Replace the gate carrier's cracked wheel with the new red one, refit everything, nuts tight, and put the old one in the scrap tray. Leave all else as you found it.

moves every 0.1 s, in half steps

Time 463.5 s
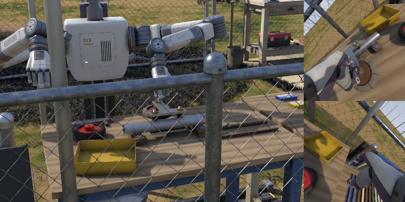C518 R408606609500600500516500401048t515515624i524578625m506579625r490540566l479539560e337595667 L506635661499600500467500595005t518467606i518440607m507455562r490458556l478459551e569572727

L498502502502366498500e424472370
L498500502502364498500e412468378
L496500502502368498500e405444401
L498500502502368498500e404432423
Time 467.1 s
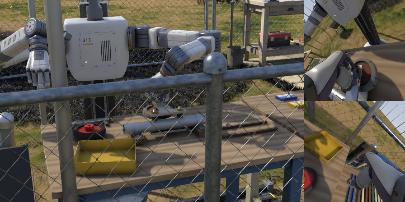C518 R408606609500600500516500401048t515515624i524578625m506579625r490540566l479539560e337594667 L505636660499600500574501432011t517471606i517435608m506456574r490460566l479461559e561585710

L498498502500634498500e432462421
L498498502498634496500e433426437
L502498502498634496500e434402451
L504500502498628496500e444418467
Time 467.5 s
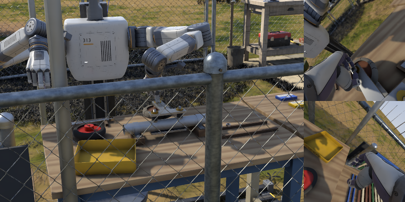C518 R408606608500600500516500401048t515515624i524578625m506579625r490540566l479539560e337594667 L504636660499600500506500400011t517471606i517435608m506456574r490460566l479461559e549574697

L502500502502586498500
hold
hold
L502500500
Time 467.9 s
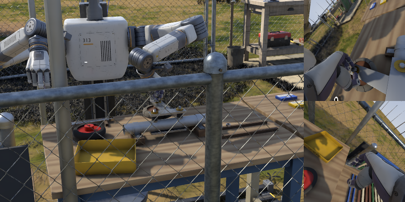C518 R408606609500600500516500401048t515515624i524578625m506579625r490540566l479539560e337594667 L505636661500600500458500409011t517471606i517435608m506456574r490460566l479461559e545569695

hold
L500498500500502500500t500495500i500505500
L500500500500506500500
L502500500498506500500i501505500
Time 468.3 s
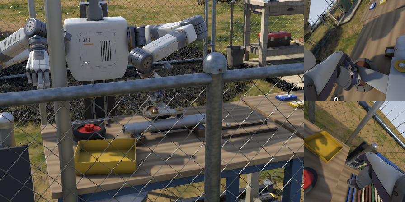C518 R408606609500600500516500401048t515515624i524578625m506579625r490540566l479539560e337594667 L505635661500600500456500410006t517468606i518438608m506456574r490460566l479461559e545569695

Lt500503500i501506499
L500500500500498500500t501500499i501503498
L500500500500492500500t501496498i501506497m500500497r500500498l500500498
L500500498500464500500t501490496i501508495r500500497l501500497
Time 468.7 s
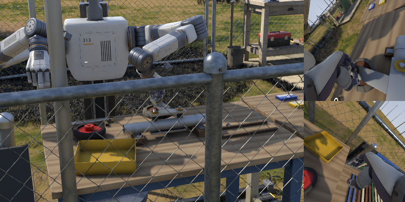C518 R408606609500600500516500401048t515515624i524578625m506579625r490540566l479539560e337594667 L505635661500600500456500410006t518469606i518440608m506456574r490460566l479461559e545569695

L500500496500424500500m500500497e517504513
L500500496500392500500t501490496i502510496m500500497r500500497l501499497
L500498496500378500500i502510496m500500497r500500497e542506538
L502498496500374502500m500500497l500500498
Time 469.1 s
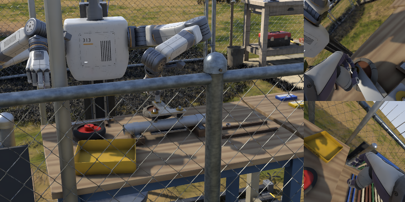C518 R408606609500600500516500401048t515515624i524578625m506579625r490540566l479539560e337594667 L505635660501600500517500401004t517467606i519441608m506456570r490460562l479460555e550571699

L502500496500374502500i501510495m500500497r500500497l500500498e559506563
L502500498500374502500m501500497l500500498
L504500498498376500500e564502589
L504500498498374500500m500500497r500499498l500499498e563500599
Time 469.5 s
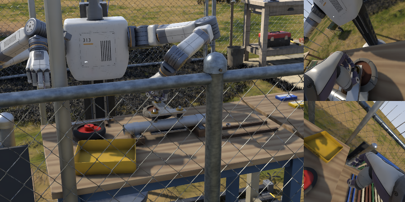C518 R408606609500600500516500401048t515515624i524578625m506579625r490540566l479539560e337594667 L505635660500600500578500437003t517467606i518441608m506456566r491460559l479460553e561572712

L504500498498376500500
L504500500498378502500e547494602
L504500500498384502500m500499498r499499499l500499499
L504500500498392502500e524482579
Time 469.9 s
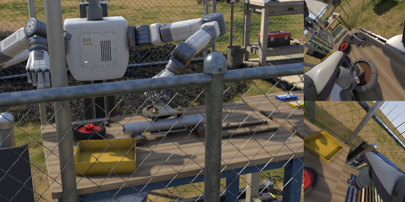C518 R408606609500600500516500401048t515515624i524578625m506579625r490540566l479539560e337594667 L506635660501600500599499514003t517467606i518440608m506456564r491459557l479459552e570571730

L504500500498404500500
L504500502498416500500r500499499
L502500502500424500500e503488528
L502500502500424500500e505504518
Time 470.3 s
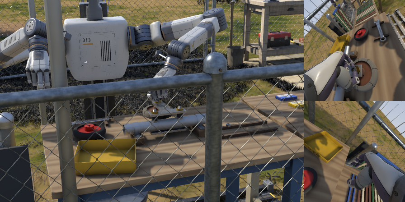C518 R408606609500600500516500401048t515515624i524578625m506579625r490540566l479539560e337594667 L506635660500600500568500573004t518467606i518440608m506455562r490458556l478458551e572567739

L502502502500424500500e508522510
L502500502500424500500e506532496
L502500502500418500500e501530478
L502500502500406500500
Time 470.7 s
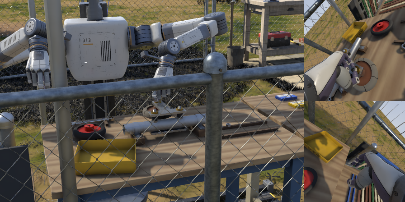C518 R408606609500600500516500401048t515515624i524578625m506579625r490540566l479539560e337594667 L506635660500600501531499595004t518467606i518440608m506455562r490458556l478458551e573572739

L500500502498394500500
L500500502498386500500e455464402
L498500502500378500500
L500500502500374500500
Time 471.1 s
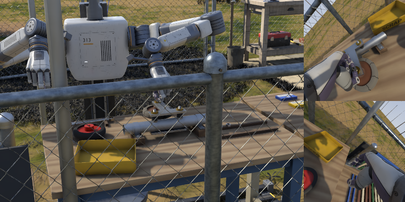C518 R408606609500600500516500401048t515515624i524578625m506579625r490540566l479539560e337594667 L506635661499600500454500589004t518467606i518441608m506455562r490458556l478458551e566567723

L498500502502386498500e429478393
L498500502502428498500
hold
hold
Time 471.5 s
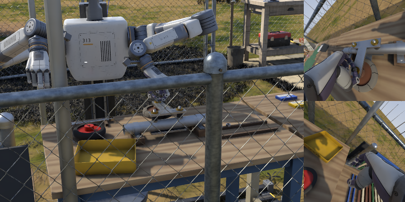C518 R408606608500600500516500401048t515515624i524578625m506579625r490540566l479539560e337595667 L506635661500600500415500553004t518467606i518440608m506455562r490458556l478458551e557565709

L502500500500500500500
L500500500
hold
hold
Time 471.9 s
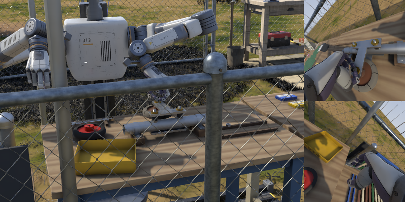C518 R408606609500600500516500401048t515515624i524578625m506579625r490540566l479539560e337594667 L506635661501600500415501553004t518467606i518440608m506455562r490458556l478458551e557565709

L500492500
L500480500
L506462498500504500500
L514452497500510500500
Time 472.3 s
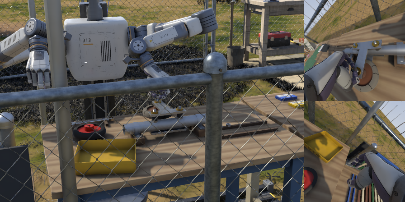C518 R408606608500600500516500401048t515515624i524578625m506579625r490540566l479539560e337595667 L506632661500600500416501554004t518467606i518440608m506455562r490458556l478458551e557563710

L548460492500518500500
L587478484500524502500e559514591
L621496476500528502500e568530613
L633502473500530500500
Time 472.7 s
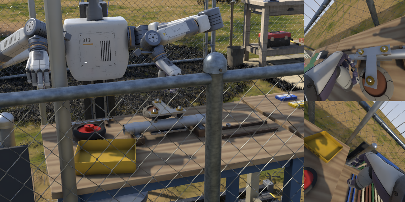C518 R408606609500600500516500401048t515515624i524578625m506579625r490540566l479539560e337594667 L520626658499600500424500565004t518467606i518440608m506455562r490458556l478458551e567565725

L635502473500530498500
L633502474500530498500
L631500474498530500500
L633502473498532500500
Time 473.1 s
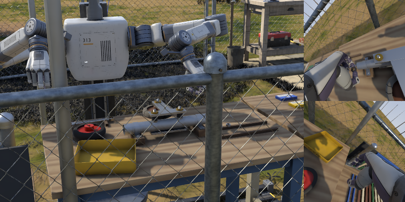C518 R408606609500600500516500401048t515515624i524578625m506579625r490540566l479539560e337594667 L542627653500600501437500577004t518467606i518440608m506455562r490458556l478458551e574574744

L633514477498532500500
L629530484500532500500e508528548
L618554492500530498500e506524538
L606574501498530498500e503522528
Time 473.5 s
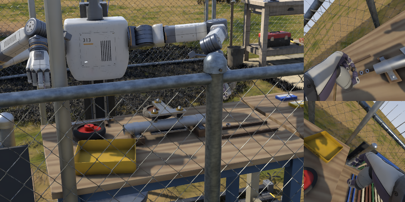C518 R408606609500600500516500401048t515515624i524578625m506579625r490540566l479539560e337594667 L570632649500600500456499590004t518467606i518440608m506455562r490458556l478458551e576580753

L584588506498528500500
L562588507500522500500
L536582504500512500500
L516578501
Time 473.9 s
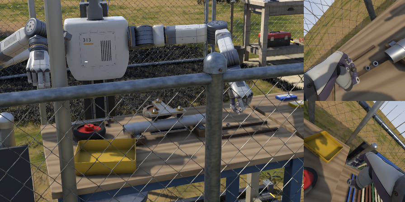C518 R408606609500600500516500401048t515515624i524578625m506579625r490540566l479539560e337594667 L583648650500600500470500595004t518467606i518440608m506455562r490458556l478458551e577583755

L504564500
L498550500
L498532500
L500524500
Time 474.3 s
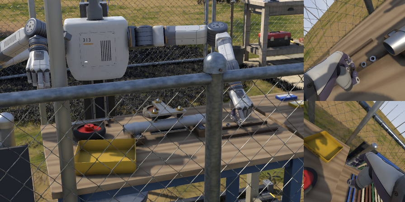C518 R408606609500600500516500401048t515515624i524578625m506579625r490540566l479539560e337594667 L584658651500600500470500595004t518467606i518440608m506455562r490458556l478458551e577585753

L500514500
hold
hold
hold
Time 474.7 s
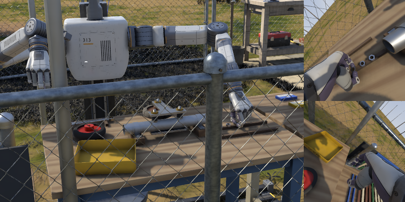C518 R408606609500600500516500401048t515515624i524578625m506579625r490540566l479539560e337594667 L584660650500600500470500595004t518467606i518440608m506455562r490458556l478458551e577585752

Lt501492496i502509495r500499500
Lt500496498i501504498
Lt500501500i500499500r500501500
Lt500503500i500498500r500501500
Lt500505502i499496500
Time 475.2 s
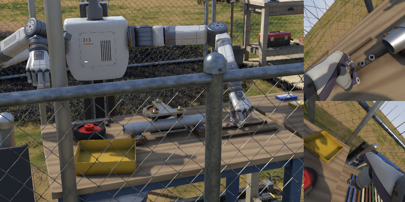C518 R408606609500600500516500401048t515515624i524578625m506579625r490540566l479539560e337594667 L584660651500600500470500595007t518469606i518438608m506455562r490458556l478458551e577585752

Lt500506500i499494499m500501504r500501502l500501501
Li499495499m500502507r500501506l500501503
Lt500501499i500498499m500502508r500501506l500501503
Lm500500506l501502506
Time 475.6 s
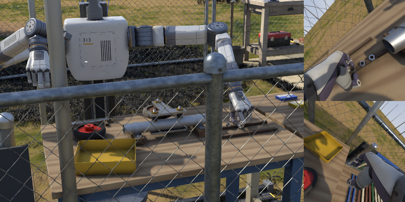C518 R408606609500600500516500401048t515515624i524578625m506579625r490540566l479539560e337594667 L584660651500600500470500595013t518474606i517433607m506457569r490459561l478459553e577585752

Li500501500m500499505r500500502l500501503
Lr500500502l500500503
L500486500r500500502l500500502
L500464500m500500501r500500502l501501503
